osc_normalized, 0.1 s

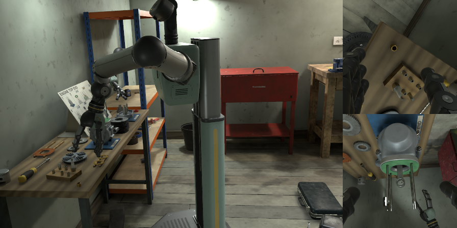R 374 -273 225, 24 67 -70, -94 34 0, 99, tips 0 -59 145, 23 100 132, 0 57 147, -23 103 129. L 477 306 161, 35 6 -93, 92 16 36, 71, tips 0 37 156, 23 -51 155, 0 -51 155, -23 -49 155. Base. Camera 378 1495 596, -19 -94 -27, -98 21 -5

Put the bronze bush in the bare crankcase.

[0.000, 0.000, 0.000, 0.000, 0.000, 0.000, -0.58, 0.000, 0.000, 0.000, 0.000, 0.000, 0.000, 0.000, 0.000, 0.000, 0.000, 0.000, 0.000, 0.000, 0.000, 0.000, 0.000, 0.000, 0.000, 1.00, 0.000, -0.034, -0.024, 0.000, 0.019, -0.002, 0.000, 0.019, -0.002, 0.000, 0.022, -0.004, 0.000, 0.000, 0.000]
